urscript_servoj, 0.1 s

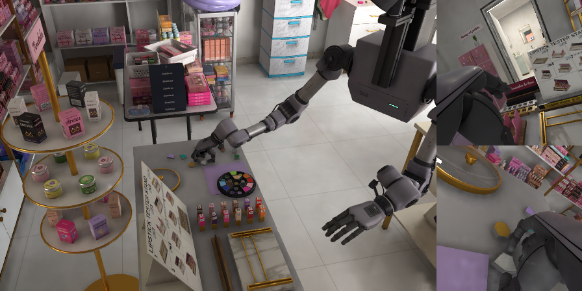R joints 8 27 79 -3 -65 56, 489 -552 8, 0 0 -100, 59 -81 0, 18, tips 15 24 109, 23 69 110, 5 44 74, -11 40 66, -27 37 59. L joints 10 0 120 23 -65 -4, 571 188 222, 43 -34 -84, -86 13 -50, 96, tips 15 12 123, 26 -105 124, 5 -106 125, -16 -106 122, -40 -102 103. Torso joints 504. Base. Camera 1370 534 1102, -54 -61 -58, -75 66 0
servoj([0.1438, 0.4796, 1.3734, -0.0448, -1.1361, 0.9723]) # right
rq_move(207) # right
set_thumb([0.015, 0.024, 0.109]) # right
set_index([0.023, 0.069, 0.110]) # right
set_middle([0.005, 0.044, 0.074]) # right
set_ring([-0.011, 0.040, 0.066]) # right
set_little([-0.027, 0.037, 0.059]) # right
servoj([0.1744, 0.0012, 2.0947, 0.3929, -1.1361, -0.0679]) # left
rq_move(0) # left
set_thumb([0.015, 0.012, 0.123]) # left
set_index([0.026, -0.105, 0.124]) # left
set_middle([0.005, -0.106, 0.125]) # left
set_ring([-0.016, -0.106, 0.122]) # left
set_little([-0.040, -0.102, 0.103]) # left
set_torso([0.504])
set_base([0.000, 0.000, 0.0000])

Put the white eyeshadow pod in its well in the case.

servoj([0.1322, 0.4704, 1.3751, -0.0584, -1.1259, 0.9821]) # right
rq_move(209) # right
set_thumb([0.015, 0.025, 0.109]) # right
set_index([0.023, 0.068, 0.110]) # right
set_ring([-0.011, 0.040, 0.065]) # right
servoj([0.1755, 0.0023, 2.0938, 0.3941, -1.1360, -0.0673]) # left
